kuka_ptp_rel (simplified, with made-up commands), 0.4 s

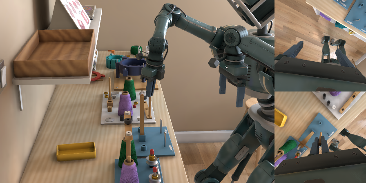R joints 118 16 -114 90 -70 80 -65, 482 -61 202, 10 -11 -99, -74 -67 0, 9. L joints 127 71 -93 125 -61 109 -122, 307 286 301, 0 0 -100, 0 -100 0, 110. Torso joints 338. Base. Camera 962 1451 830, -25 -90 -36, -96 27 0

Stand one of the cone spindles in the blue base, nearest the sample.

R: PTP_REL {A1 -5.63, A2 -15.63, A3 0.86, A4 -18.16, A5 1.56, A6 1.31, A7 0.89}
R: GRIP(0.4)
